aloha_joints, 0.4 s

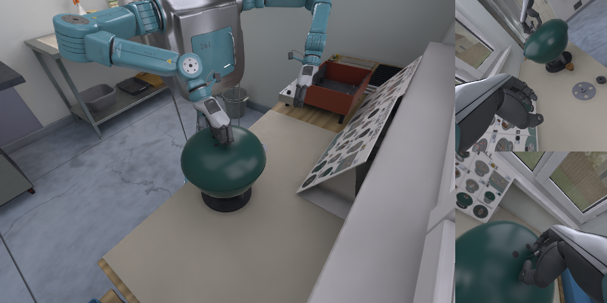R joints 106 56 -117 114 51 -57 77, 505 -259 1042, 0 0 -100, 100 -5 0, 11, tips 18 28 107, 18 66 108, 6 44 74. L joints 95 49 -113 105 86 -25 -2, 480 140 1002, 5 -9 -99, -54 84 -10, 30, tips 15 -24 125, 24 -69 126, 6 -69 125. Torso joints 399. Base. Camera 947 -547 1492, -60 42 -68, 61 79 -5
[1.657, 0.857, -1.981, 1.829, 1.503, -0.441, -0.028, 0.31, 0.015, -0.024, 0.125, 0.024, -0.069, 0.126, 0.006, -0.069, 0.125, 1.849, 0.971, -2.050, 1.994, 0.890, -0.998, 1.344, 0.12, 0.018, 0.028, 0.107, 0.018, 0.066, 0.108, 0.006, 0.044, 0.074, 0.399, 0.000, 0.000, 0.000]

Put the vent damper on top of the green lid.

[1.657, 0.857, -1.981, 1.829, 1.503, -0.441, -0.028, 0.31, 0.015, -0.024, 0.125, 0.024, -0.069, 0.126, 0.007, -0.070, 0.125, 1.905, 0.984, -2.018, 2.013, 0.970, -1.039, 1.287, 0.15, 0.017, 0.025, 0.107, 0.017, 0.069, 0.108, 0.006, 0.044, 0.074, 0.399, 0.000, 0.000, 0.000]
